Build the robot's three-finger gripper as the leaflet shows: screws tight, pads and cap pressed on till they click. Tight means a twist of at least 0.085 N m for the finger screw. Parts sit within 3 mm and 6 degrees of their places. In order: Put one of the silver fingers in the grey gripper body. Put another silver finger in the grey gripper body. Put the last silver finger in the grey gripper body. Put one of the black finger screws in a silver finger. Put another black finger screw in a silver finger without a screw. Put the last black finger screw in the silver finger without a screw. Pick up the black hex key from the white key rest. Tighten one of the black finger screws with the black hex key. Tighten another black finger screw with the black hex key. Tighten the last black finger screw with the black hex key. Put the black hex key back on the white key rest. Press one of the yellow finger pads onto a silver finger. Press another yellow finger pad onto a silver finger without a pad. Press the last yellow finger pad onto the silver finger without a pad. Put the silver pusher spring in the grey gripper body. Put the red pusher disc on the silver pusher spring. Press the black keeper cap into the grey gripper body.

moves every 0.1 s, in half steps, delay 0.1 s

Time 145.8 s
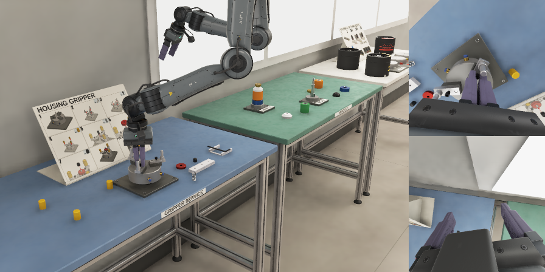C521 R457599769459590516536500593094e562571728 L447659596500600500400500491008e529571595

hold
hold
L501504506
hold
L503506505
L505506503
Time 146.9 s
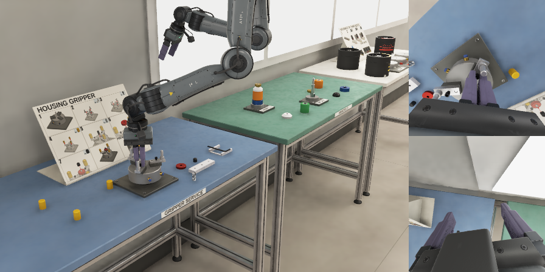C521 R457599769459590516536500593094e562571728 L447659596500600500400500491008e529571595

L503508497
hold
L501506496
L499506496
hold
L498504499
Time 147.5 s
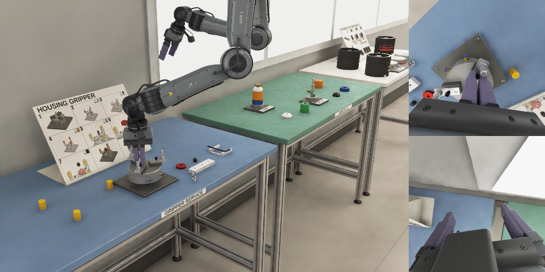C521 R457599769459590516536500593094e562571728 L447659596501600500400501491008e529571595

hold
L496504499
L496504501
L497504503
hold
L497504505
L498504507
L499504506
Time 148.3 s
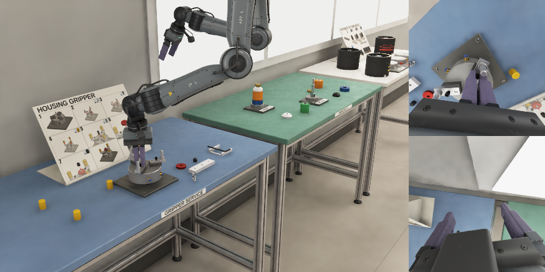C521 R457599768459590516536500593094e562571728 L447659596501600500400501490008e528571595

L501504506
L502504508
L504504507
L505506505
hold
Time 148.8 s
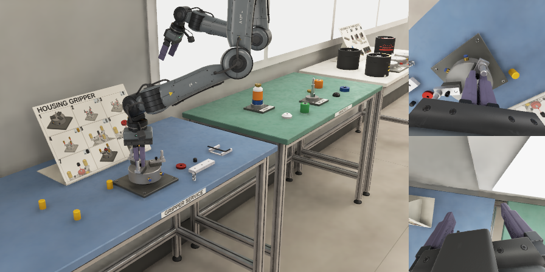C521 R457599768459590516536500593094e561571728 L447659596500600499400500490008e529571595

L507508504
L507508502
L506508501
hold
L506508499
L503508497
L504508499
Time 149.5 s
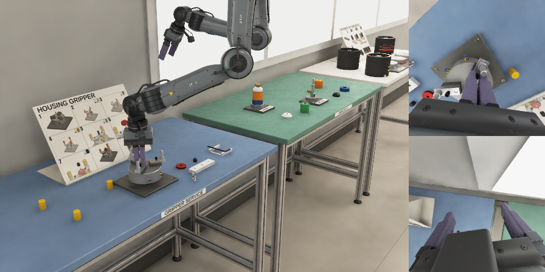C521 R457599769459590516536500593094e562571728 L447659596500600500400500491008e529571595

L502506500
hold
hold
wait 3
L504506499500504500500
L502504500
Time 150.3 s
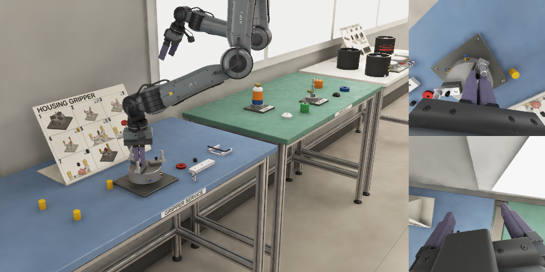C521 R457599769459590516536500593094e562571728 L447659596500600500400500491008e529571595

L502506500500498500500
L502506500500494500500
L504506499500494500500
L504506499500500500500
L502506500500506500500
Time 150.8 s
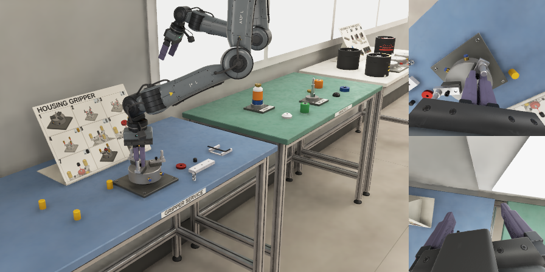C521 R457599769459590516536500593094e562571728 L447659596500600500401500489008e529571595

L502506500500506500500
L504506499500502500500
L501506498500494500500
L502506500500492500500
L502506500500498500500
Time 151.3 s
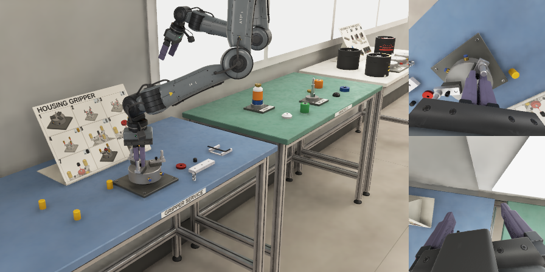C521 R457599769459590516536500593094e562571728 L447659596500600500401500490008e529571595

L502506500500506500500
L500506500500508500500
L500506500500502500500
L502504501500496500500
L500504502500492500500
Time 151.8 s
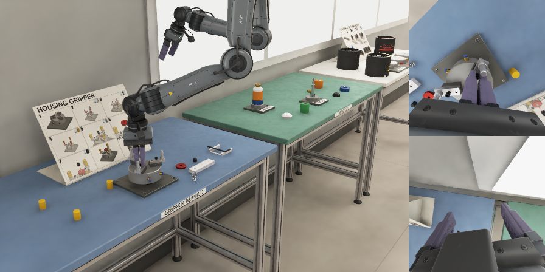C521 R457599769459590516536500593094e562571728 L447659596500600500400500492008e529571595

L500506502
L502506501500504500500
L502506501500508500500
L503506503
L504506501502498500500
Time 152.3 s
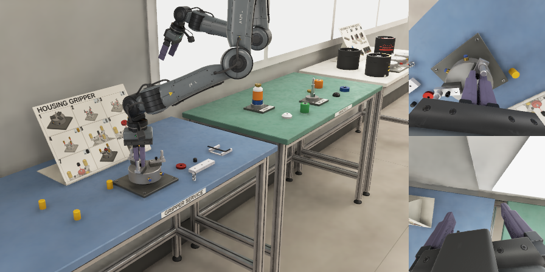C521 R457599769459590516536500593094e562571728 L447659596500600500400500492008e529571594

L504506501502494500500
hold
L504506499500500500500
L504506499500506500500
hold
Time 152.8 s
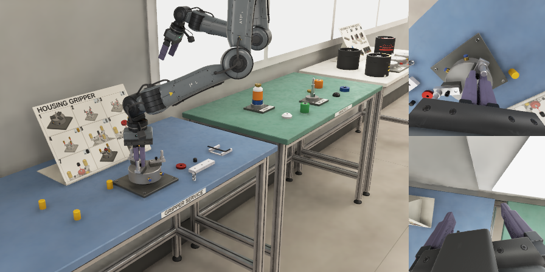C521 R457599769459590516536500593094e562571728 L447659596500600500400500490008e529571595

L501506498500500498500
L501508498500494498500
L502506500500494500500
L500506500
L500506498500504500500
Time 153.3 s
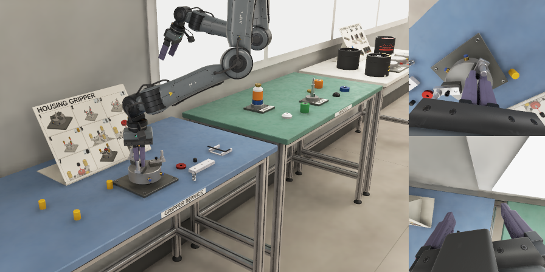C521 R457599769459590516536500593094e562571728 L447659596500600500401500489008e529571595

L500506500500508500500
L499504502500502500500
L500504502500496500500
L501504504500494500500
hold
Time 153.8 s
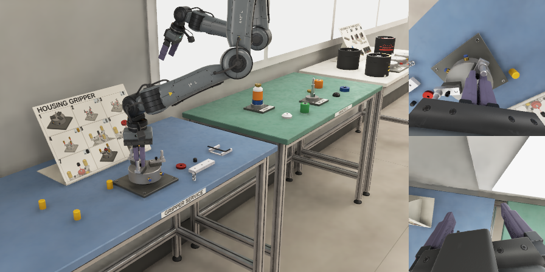C521 R457599768459590516536500593094e562571728 L447659596500600500400500490008e528571595

L501506504500504500500
L503506505502506500500
L505506505
L505506503500498500500
L505506503500494500500
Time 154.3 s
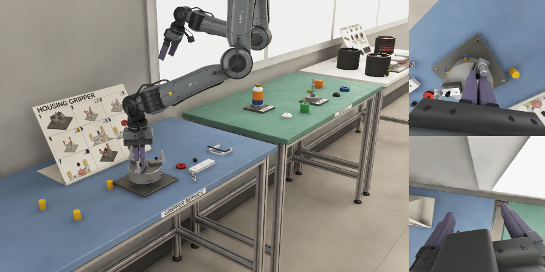C521 R457599768459590516536500593094e562571728 L447659596500600500400500492008e529571595

L507506502
L509508502502502500500
L506508501502506500500
L506508499
L508508498500500498500
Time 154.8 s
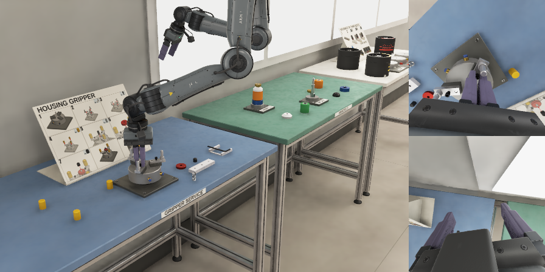C521 R457599769459590516536500593094e562571728 L447659596500600500400500492008e529571594

L505508497500494498500
hold
L503506495
L503506495500504500500
L503506495500506500500
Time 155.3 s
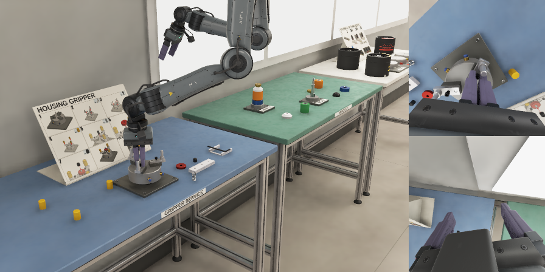C521 R457599769459590516536500593094e562571728 L447659596500600500400500490008e529571595

L499506496500502498500
L499506496500494498500
L499506496500492500500
L497504497498498500500
L496504499498504500500
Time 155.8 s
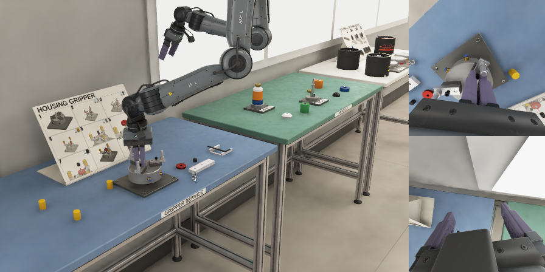C521 R457599769459590516536500593094e562571728 L447659596501600501401501489008e528571595

L498504500500506502500
L496504501
L496504501500496500500
L497504503500492500500
L499504504500496502500
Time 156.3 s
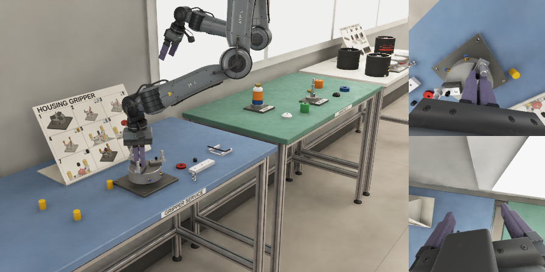C521 R457599768459590516536500593094e562571728 L447659596501600500401501490008e528571595

L499504502500504502500
L499504502500508502500
L499504504
L501504504500498500500
L499504502500492500500
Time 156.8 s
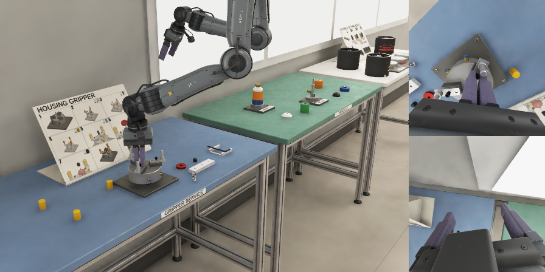C521 R457599768459590516536500593094e562571728 L447659596501600500400500492008e528570594

L499506502
L501506504502502500500
L501506504502506500500
L499504502500506502500
L500506502500500502500
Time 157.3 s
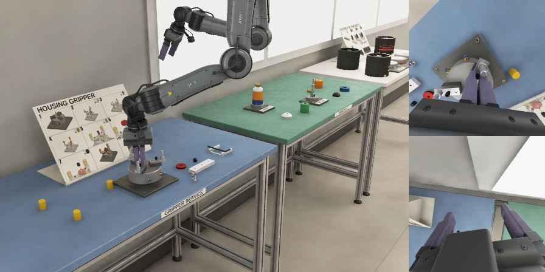C521 R457599768459590516536500593094e562571728 L447659596501600500400501492008e528571594

L500506502500494500500
L499504502500494500500
L499504502502500500500
L500506502502504500500
L501506504500506502500
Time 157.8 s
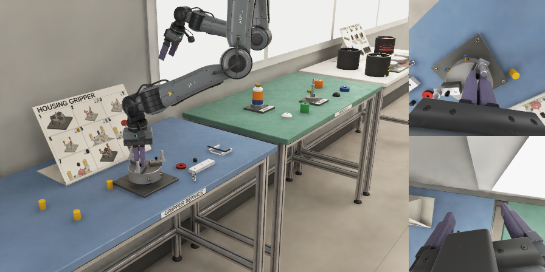C521 R457599768459590516536500593094e562571728 L447659596501600500401501490008e528571595

L499504502500502502500
L499506504500496500500
L501506504500492500500
L501504504502496500500
L501504504502504500500
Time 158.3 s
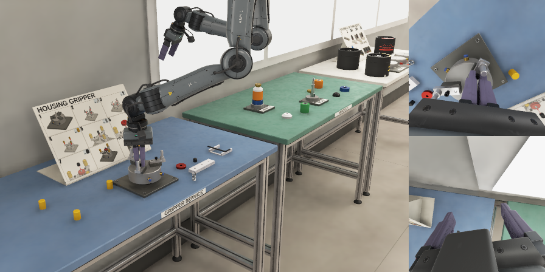C521 R457599768459590516536500593094e562571728 L447659596500600499401500489008e528571594

L501506504502508500500
L503506503
L502506501500498500500
L502506501500492500500
hold
